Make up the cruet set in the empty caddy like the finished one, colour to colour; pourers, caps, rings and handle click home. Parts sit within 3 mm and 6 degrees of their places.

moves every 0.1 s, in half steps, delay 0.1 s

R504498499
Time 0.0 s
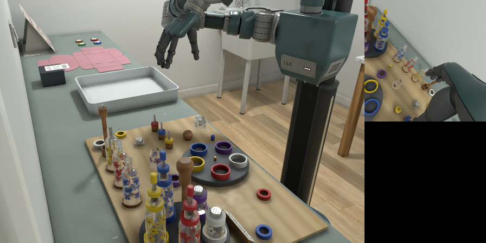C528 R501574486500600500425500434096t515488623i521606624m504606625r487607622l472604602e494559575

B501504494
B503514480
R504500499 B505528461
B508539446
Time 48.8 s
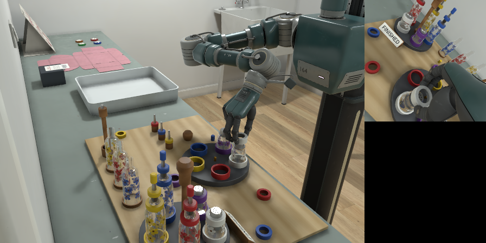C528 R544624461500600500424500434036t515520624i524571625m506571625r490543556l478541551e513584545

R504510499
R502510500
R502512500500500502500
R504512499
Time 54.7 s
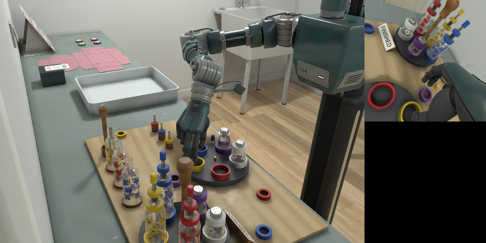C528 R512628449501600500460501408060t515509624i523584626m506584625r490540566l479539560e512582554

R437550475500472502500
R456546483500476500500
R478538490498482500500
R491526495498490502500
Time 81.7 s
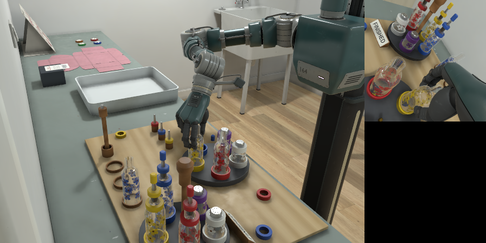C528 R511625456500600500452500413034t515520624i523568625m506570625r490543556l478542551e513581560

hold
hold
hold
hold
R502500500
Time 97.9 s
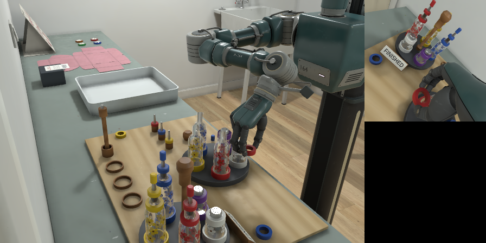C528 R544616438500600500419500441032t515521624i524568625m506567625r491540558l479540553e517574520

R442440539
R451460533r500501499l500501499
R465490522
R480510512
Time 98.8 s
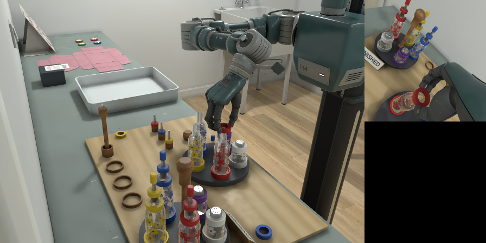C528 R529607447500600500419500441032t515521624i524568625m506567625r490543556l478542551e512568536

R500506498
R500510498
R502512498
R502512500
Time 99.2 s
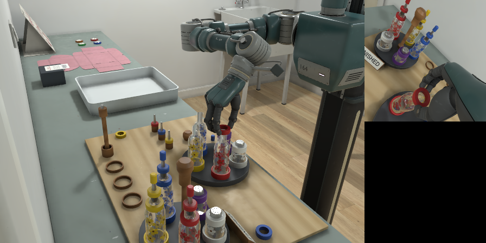C528 R529609447500600500419500441032t515521624i524568625m506567625r490543556l478542551e512569536

R504510499
R504510499
R504510499
R502512500
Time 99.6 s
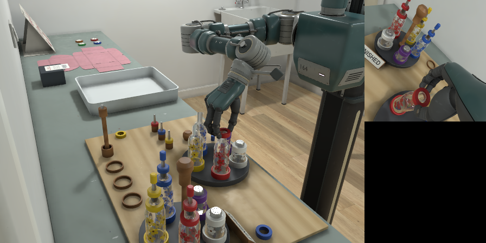C528 R529611447500600500419500441032t515521624i524568625m506567625r490543556l478542551e513570537

R502512500
R502512500
R502510500
R502510500
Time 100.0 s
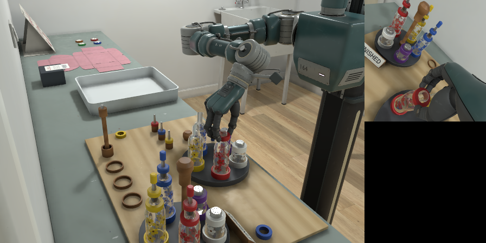C528 R529614447500600500419500441032t515521624i524568625m506567625r490543556l478542551e513572537

R504512499
R504512497
R504510497
R502510500
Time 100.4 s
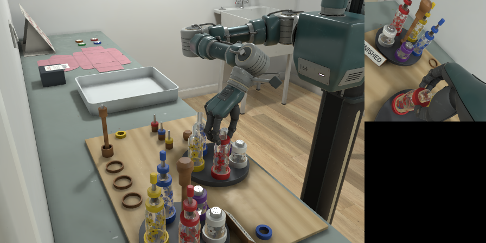C528 R529616447500600500419500441032t515521624i524568625m506567625r490543556l478542551e513573537

R502510500
R502512500
R504512499
R502500500
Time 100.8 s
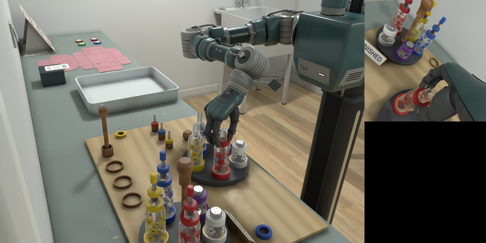C528 R529618446500600500419500441031t515521624i524567625m506567625r490543556l478542551e513575537

R502498500
hold
hold
hold
hold
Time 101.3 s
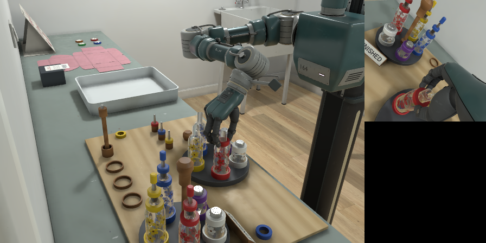C528 R529618447500600500419500441031t515521624i524567625m506567625r490543556l478542551e513575537

Rt500513498i499494499m500494499
R504498499t500505499i499498499m500498499
Rt500499500i500501500m500501500
R502498500t500499500i500501500
Rt500498500i500502500m500502500
Rt500498500i500502500m500502500
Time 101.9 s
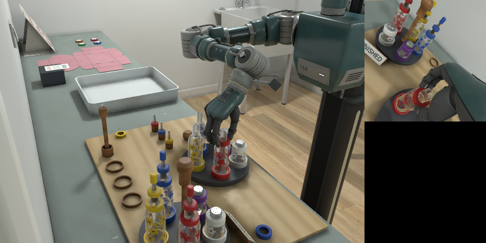C528 R529618447500600500419500441035t515519625i524569625m506568625r490543556l478542551e513575537

Rt500495500i500506500m500506500r500500501l500500501
Ri500507500m500508500r500498504l500500503
Rt500499500r500499504l500499503
Rr500498507l501498505
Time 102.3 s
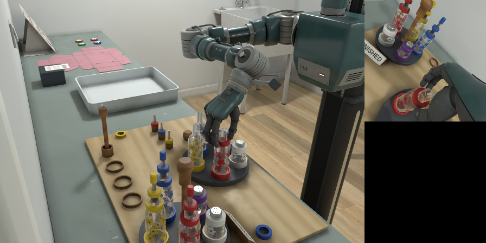C528 R529618447500600500419500441044t515515625i524574625m506574625r490542557l478541552e513575537

R504492497t500499500i500504500m500504500l500499503
R504472497t500496500i500505500m500505500r500500504l500500503
R502450500i500505500r500500502l500500502
R498432502r500500502
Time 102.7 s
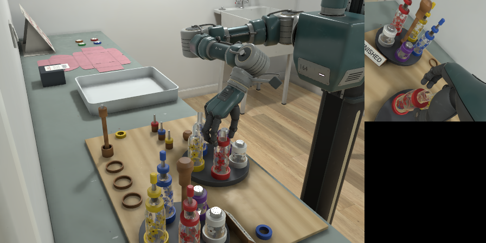C528 R529616447500600500419500441049t515515625i524578625m506579625r490540563l478540556e513573537

R484430513
R455448534l500500501e491470552
R430476555
R420502563
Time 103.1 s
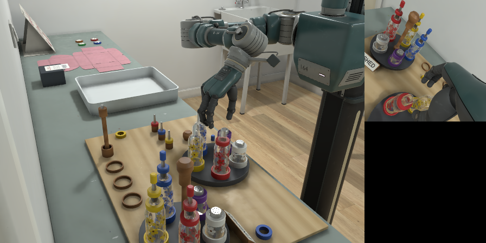C528 R524602450500600500419500441056t515512625i524582625m506582625r490540565l478540558e512567541

R420520563l501499501
R423532560500500500500
R423536558e510518581
R423540558e513514577
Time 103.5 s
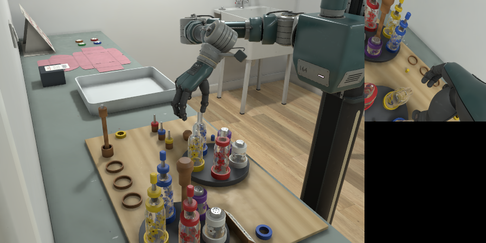C528 R507605463500600500419500441056t515511625i524582625m506582625r490540566l479539559e512570560

R425542560
R425542560
R423538558
R425538558
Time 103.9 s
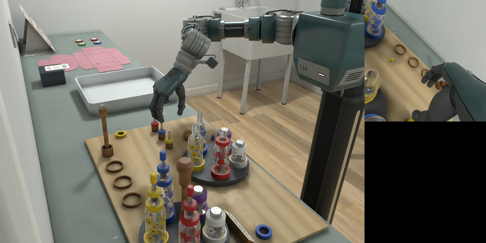C528 R492613475500600500419500441056t515511625i524582625m506582625r490540566l479539560e515573574

R425540558
R423540560
R423540560e513508528
R425540560e510504521
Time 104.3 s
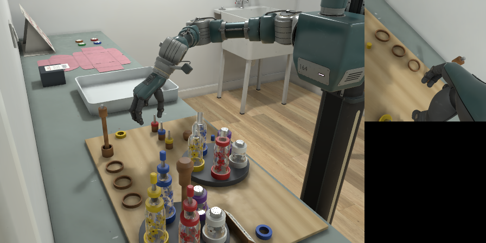C528 R473623489500600500419500441056t515511625i524582625m506582625r490540566l479539560e518576583

R425540558
R425544558
R432546553
R444544542
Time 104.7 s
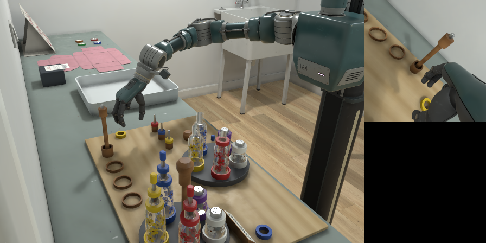C528 R456632502500600500419500441056t515511625i524582625m506582625r490540566l479539560e520578587

R461540531
R477536518
R490528510
hold
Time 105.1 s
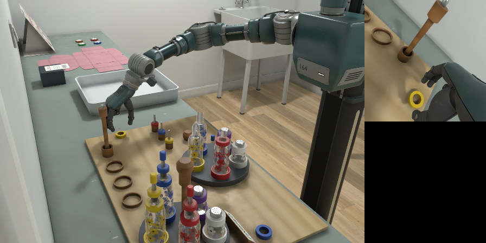C528 R446641509500600500419500441056t515511625i524582625m506582625r490540566l479539560e520582585

hold
hold
hold
hold
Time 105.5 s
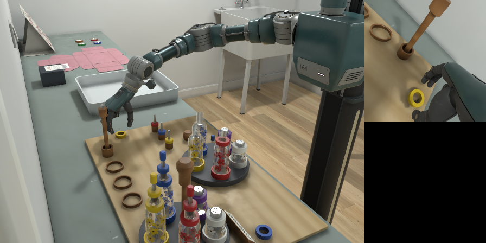C528 R445643509500600500419500441056t515511625i524582625m506582625r490540566l479539560e520582585

R504514497t500502500i500498500m500498500
R504528497t500505500i500495500m500495500
R504530499
R502520500t500505500i500495500m500495500
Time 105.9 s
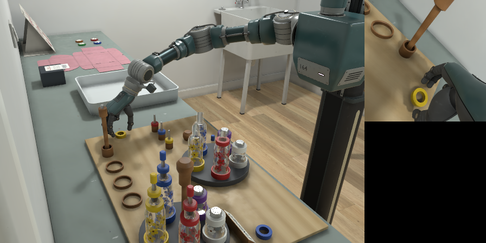C528 R446647509500600500419500441050t515514625i524579625m506579625r490540566l479539560e520584585

R502510500t500504500i500495500m500495500
Rt500504500i500495500m500495500
Rt500504500i500495500m500495500
Rt500504500i500495500m500495500
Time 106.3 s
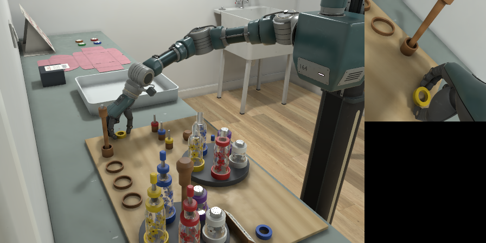C528 R445649509500600500419500441040t515518625i524573625m506573625r490540566l479539560e520585584

Rt500505500i500495500m500495500
Rt500505500i500495500m500495500
Rt500501500i500499500m500498500
Rt500506499i499498499m500498499
R504496499t501512497i499496498m500496498r500500497l500500498
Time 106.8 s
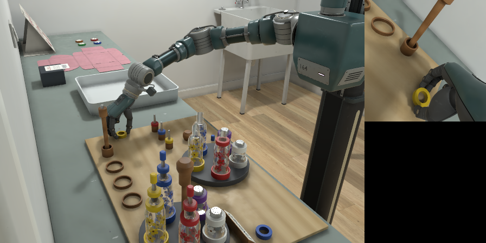C528 R445649509500600500419500441034t515520625i524569626m506569626r490540566l479539560e520585584

R509480494t501517496i499493498m500494497e496488501
R516462489t501515497l501500497
R532448476i499492499m500493498r500500497l501501497
R550444461
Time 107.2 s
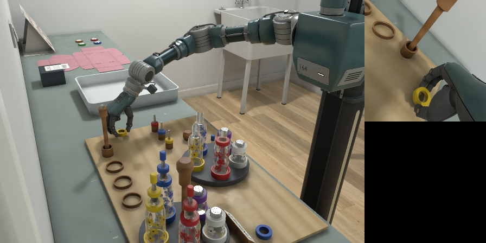C528 R446647508500600500419500441032t515522624i524569625m506569625r491540563l479539558e520583585

R564442446r500500497l500500498
R575444440r499500497l500500498
R578446438
R580448435r500501497l500501498e489482482
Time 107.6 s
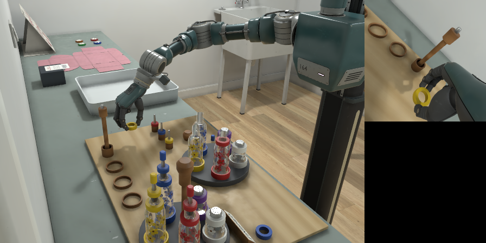C528 R459634498500600500419500441032t515522624i524569625m506569625r490540560l479539555e520579586

R580448435
R580450435
R580452435r499501499l500501498
R582452435
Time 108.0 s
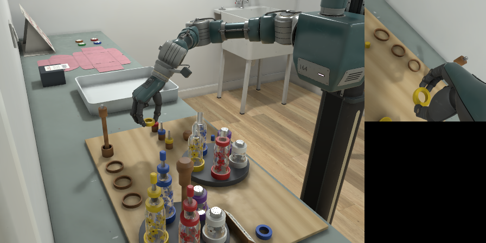C528 R474624486499600500419499441032t515522624i524569625m506569625r490541557l479540553e517576581

R580450435e482482444
R580450435r500501499e483476438
R582452435e484476432
R580456435
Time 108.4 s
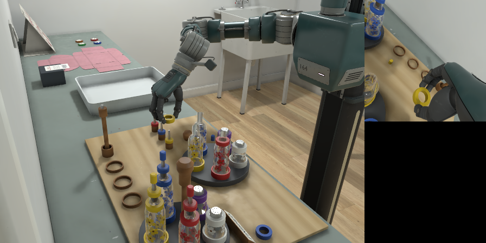C528 R493613471500600500419500441032t515522624i524569625m506569625r490542557l478541551e513573569

R573468443
R560480451
R543500466
R527512479
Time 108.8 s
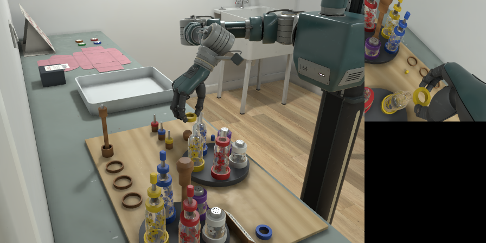C528 R508606459500600500419500441032t515522624i524569625m506569625r490542556l478541551e511570555

R515512491
hold
hold
R502500500
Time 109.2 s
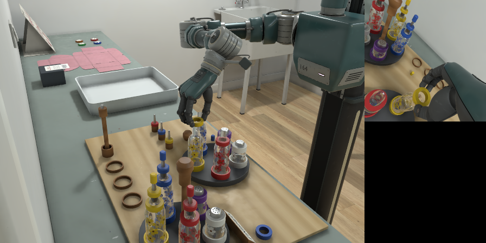C528 R511608456500600500419500441032t515522624i524569625m506569625r490542556l478541551e511571552

hold
R502504500
R500506500
R502508500
R502510498
R504512497
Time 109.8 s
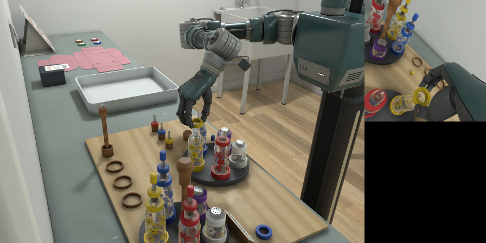C528 R511609456500600500419500441032t515522624i524569625m506569625r490542556l478541551e511572552

R502512500
R504510499
R502510500
R504510499t500514497r500501500
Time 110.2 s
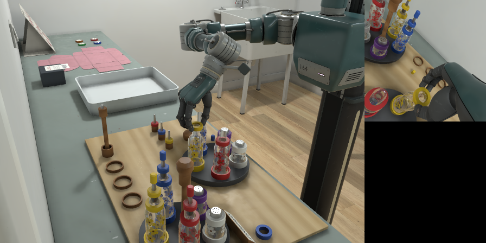C528 R511611456500600500419500441032t515522624i524569625m506569625r490542556l478541551e511573552

R502512500
R504512499e500502502
R502512500e500500502
R502510500
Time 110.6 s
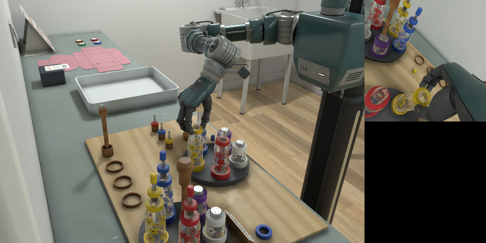C528 R511614456500600500419500441032t515522624i524569625m506569625r490543556l478541551e512574552

R502510500
R504510499
R504510499
R504510497
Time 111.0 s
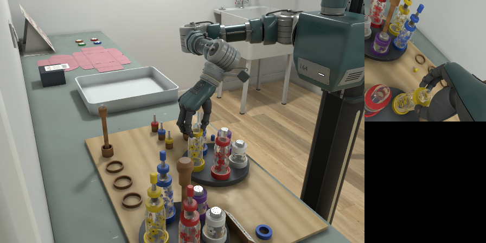C528 R511616456500600500419500441032t515522624i524569625m506569625r490543556l478541551e512575553

R502512498
R502512500
R502498500
R502498500
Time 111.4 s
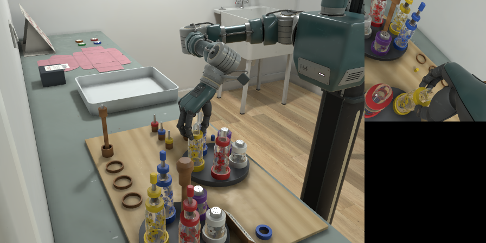C528 R511618456500600500419500441032t515522624i524568625m506568625r490543556l478541551e512576553

hold
hold
hold
hold
R504498499t501512497i499494498m500494498
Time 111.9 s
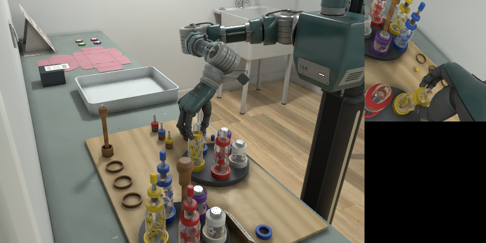C528 R511618456500600500419500441032t515522624i524568625m506569625r490543556l478541551e512576553

Rt500505499i500497499m500498499
Rt500499500i500501500m500501500
R502498500t500499500
Rt500499500i500502500m500502500
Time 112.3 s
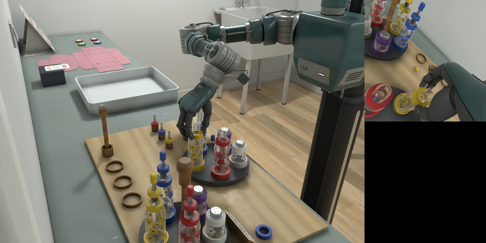C528 R511618456500600500419500441034t515520624i524569625m506570625r490543556l478541551e512576553

Rt500498500i500502500m500502500
Rt500496500i500505500m500505500
Rt500495500i500507500m500506500r500500503l501498502
Rt500497500r500498506l500498505
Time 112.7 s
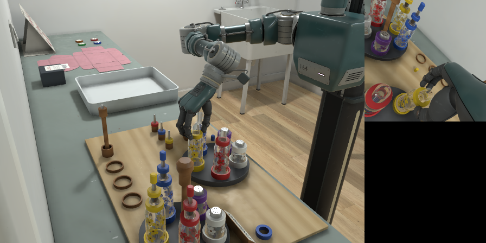C528 R511618456500600500419500441038t515519624i524572625m506572625r490543556l478541551e512576553

Rr500498504
R504492499t501498500i500503500m500504500r500498506
R504472499t501496500i500505500m500506500l500501503
R503452495500496500500r500499504l500501503
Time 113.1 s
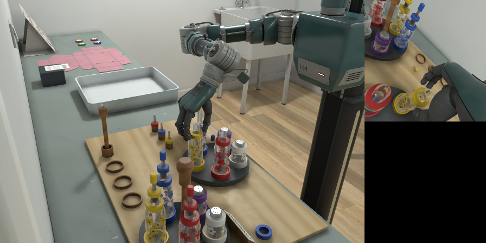C528 R511616456500600500419500441049t515515624i524578625m506578625r490541563l478539556e512575553

R507434491500488500500t500497500r500500502
R516436475500480500500
R537458445500472500500r500500501l501499501
R553488422500466500500l501499501e503488435
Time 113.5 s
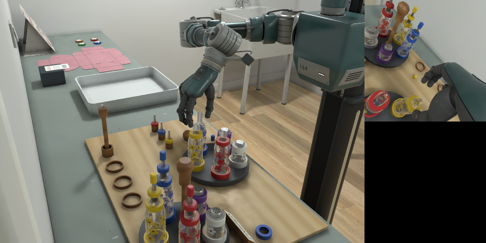C528 R512605454500600500424500435056t515512624i524582625m506583625r490540565l478540558e511570551

R557508411500464502500
R558520413500464502500
R558528415500466500500
R557532417500466498500
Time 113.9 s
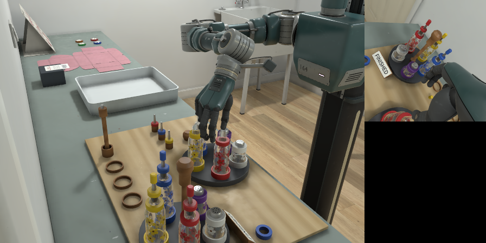C528 R525606434500600501446500416056t515511624i524582625m506583625r490540566l479539559e513569536

R557532417498464500500
R556534415498464500500e525516433
R556534415498466500500
R555538417498466500500
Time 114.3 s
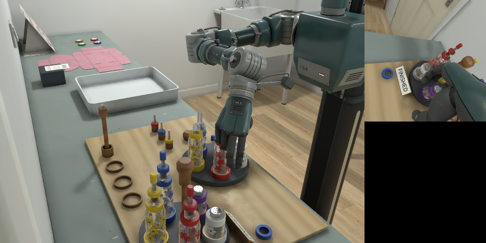C528 R535613419500600501467501406056t515511624i524582625m506583625r490540566l479539559e517574521

R554548424500466500500
R549560431500464500500e538512437
R540574440498464500500e534514451
R529580456498466500500e534532460
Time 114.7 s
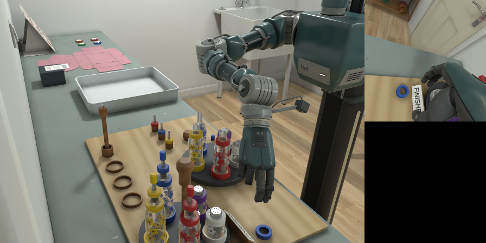C528 R547623402500600501492501400056t515511624i524582625m506583625r490540566l479539559e525577506

R518578475498470500500e528546475
R510566486498474500500
R505550495498482500500
R502534500500490500500
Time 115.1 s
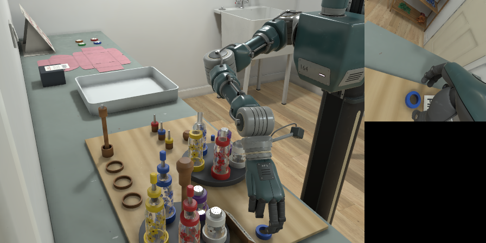C528 R551640394500600500517500401056t515511624i524582625m506583625r490540566l479539559e531585500

R502516502
R502504502
hold
hold
hold
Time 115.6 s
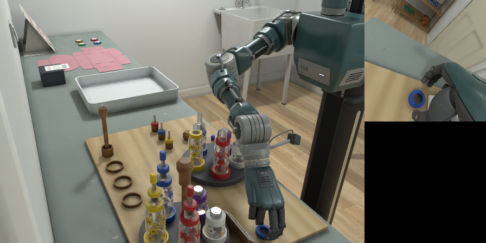C528 R551643395500600500519501402056t515511624i524582625m506583625r490540566l479539559e533588499

hold
R500498502
R501498504
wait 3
R502514500t500505500i500495500m500496500
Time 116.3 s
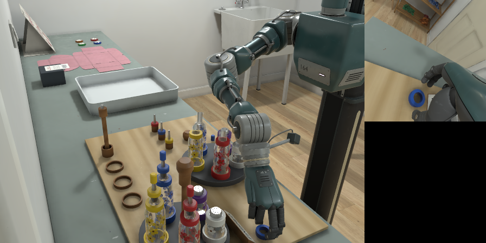C528 R551643395500600500519500402056t515511624i524582625m506583625r490540566l479539559e532588500

R500528498m500495500
R502530500t500505500i500495500
R500520500t500504500i500495500m500495500
R502510502t500504500i500495500m500495500
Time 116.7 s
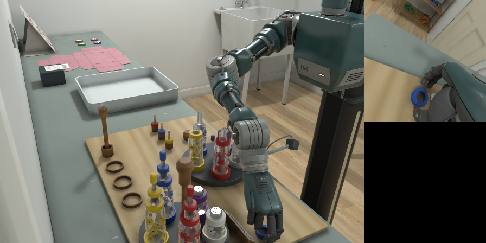C528 R551648394500600501519501402048t515516624i524578625m506578625r490540566l479539559e534590499

R502504502t500504500i500495500m500495500
Rt500504500i500495500m500495500
Rt500504500i500495500m500495500
R500500502t500504500i499494500m500495500
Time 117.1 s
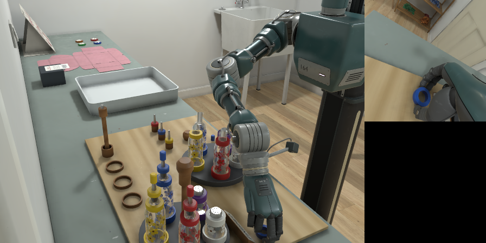C528 R551649394500600500519500402039t515519624i524573625m506573625r490540566l479539559e534591499

Rt500501500i499494500m501500500
Ri499499500m500499500
Rt500506499i500497499m500497499r500500499
R500498502t501513497i499495498m500494498r500500497l500500498
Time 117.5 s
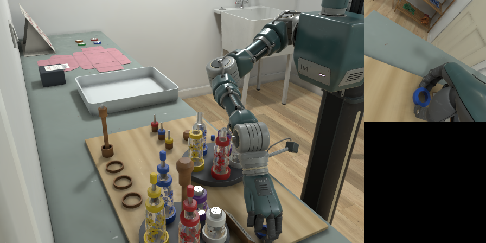C528 R551649394500600500519500402035t515520625i524569626m506571626r490540566l479539559e534591499

R500480502500498500500t501516497i499493498m500493498
R500456502498494500500t501515497r500500497l501500497
R499432508500492500500i499493499m500493498r500500497e483464507
R495418517500490500500r500500497l501501498e476456512
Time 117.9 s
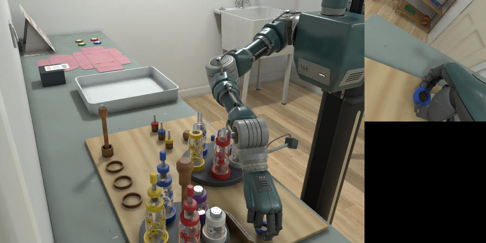C528 R551645395500600500521500402032t515523624i524569625m506570625r490540563l479539557e533589500

R488410535500490500500r500500497l500500498e466456528
R479412552500490500500e459460546
R471418568500488500500r500500497l500500498
R469428579500488500500
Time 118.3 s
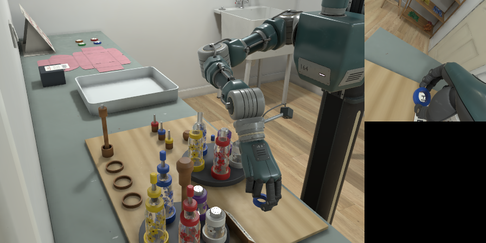C528 R549629400500600500527500404032t515522624i524569626m506570625r490540560l479540555e526580506

R464438585502488498500
R463446590502488498500r500501498l500501498
R462454594502490500500e468482583
R460460596502490500500
